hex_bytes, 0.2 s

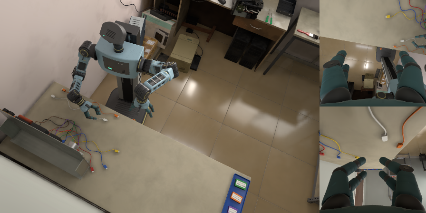R -336 1614 736, 66 64 -39, 51 1 86, 29, tips 19 -22 131, 19 22 131, -19 23 131, -19 -22 131. L -1 1269 627, 0 100 0, -96 0 28, 112, tips 19 66 131, 19 -66 131, -19 -66 131, -19 66 131. Base. Camera 1730, 8 89 46, 100 -8 0

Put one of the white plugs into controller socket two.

7ED8F08AB6CC80F70DBE6800800800800800800800800800800800800800800800800800800000800800800800800800800800800800800800800800800
